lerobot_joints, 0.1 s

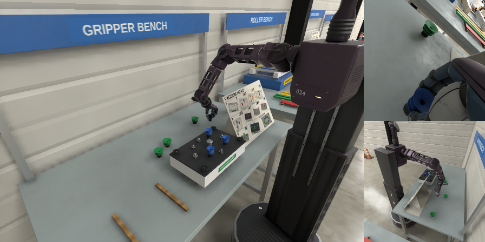R joints 36 91 -94 86 -92 68 -8, 120 -546 61, 0 0 -100, -99 -10 0, 19, tips 13 22 104, 20 54 105, 5 53 105, -8 34 53, -17 33 47. Torso joints 791. Base. Camera 847 323 635, -45 -76 -47, -85 52 -3
{"j1.pos": 35.7, "j2.pos": 90.7, "j3.pos": -94.5, "j4.pos": 86.1, "j5.pos": -92.2, "j6.pos": 68.1, "j7.pos": -7.9, "grip.pos": 24, "thumb_x.pos": 12.8, "thumb_y.pos": 21.7, "thumb_z.pos": 103.9, "index_x.pos": 19.9, "index_y.pos": 53.8, "index_z.pos": 105.4, "middle_x.pos": 4.9, "middle_y.pos": 53.4, "middle_z.pos": 104.9, "ring_x.pos": -7.9, "ring_y.pos": 34.1, "ring_z.pos": 52.6, "little_x.pos": -17.3, "little_y.pos": 33.1, "little_z.pos": 47.5, "t1.pos": 790.7, "forward.pos": 0.0, "left.pos": 0.0, "turn_left.pos": 0.0}

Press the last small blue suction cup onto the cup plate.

{"j1.pos": 37.3, "j2.pos": 93.8, "j3.pos": -91.8, "j4.pos": 93.5, "j5.pos": -100.1, "j6.pos": 71.9, "j7.pos": -9.6, "grip.pos": 4, "thumb_x.pos": 13.8, "thumb_y.pos": 35.8, "thumb_z.pos": 100.4, "index_x.pos": 19.0, "index_y.pos": 46.6, "index_z.pos": 103.4, "middle_x.pos": 4.9, "middle_y.pos": 46.9, "middle_z.pos": 102.4, "ring_x.pos": -8.0, "ring_y.pos": 34.1, "ring_z.pos": 50.9, "little_x.pos": -17.4, "little_y.pos": 33.0, "little_z.pos": 46.0, "t1.pos": 790.6, "forward.pos": 0.0, "left.pos": 0.1, "turn_left.pos": 0.0}
